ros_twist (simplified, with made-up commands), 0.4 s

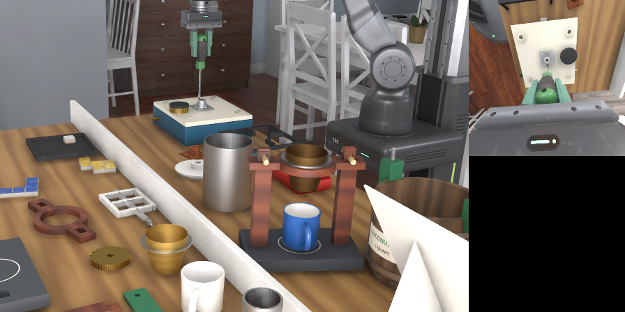R 440 -398 1015, 0 0 -100, 100 -2 0, 33. Base. Camera 1314 1323 1403, -47 -81 -34, -87 49 4

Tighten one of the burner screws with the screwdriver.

twist: {linear: {x: 0.001, y: -0.007, z: 0.000}, angular: {x: 0.01, y: 0.00, z: 2.17}}
gripper: {position: 0.000}
cmd_vel: {linear: {x: 0.000, y: 0.000}, angular: {z: 0.000}}
